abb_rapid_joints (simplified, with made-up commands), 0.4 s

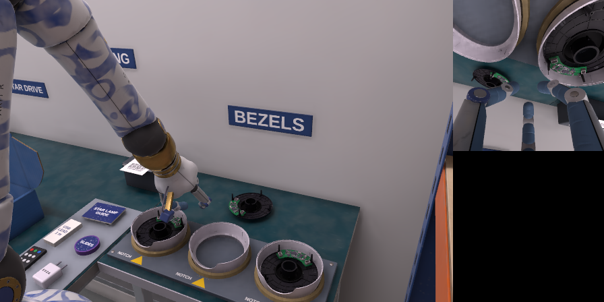R joints 25 18 -6 135 -42 -4 -35, 445 -219 83, 44 -24 -86, 65 75 12, 34, tips 0 -25 147, 21 12 147, -22 12 147. Torso joints 500. Base. Camera -236 -281 557, 88 -3 -47, -6 -100 -6
MoveAbsJ [25.1,17.6,-5.6,135.2,-42.1,-3.7,-34.7], v10, fine, tool0;
g_MoveTo 33.5;
Set_thumb [0.0,-24.6,146.6];
Set_index [21.3,12.2,146.9];
Set_middle [-21.8,12.4,146.7];
Set_torso [500.3];
Set_base [0.0,0.0,0.0];

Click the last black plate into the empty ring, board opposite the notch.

MoveAbsJ [46.2,26.8,12.8,119.1,-36.1,9.8,-25.8], v300, fine, tool0;
g_MoveTo 34.0;
Set_thumb [0.0,-24.9,146.6];
Set_index [21.6,12.3,147.0];
Set_middle [-22.1,12.6,146.8];
Set_base [0.1,0.1,0.0];
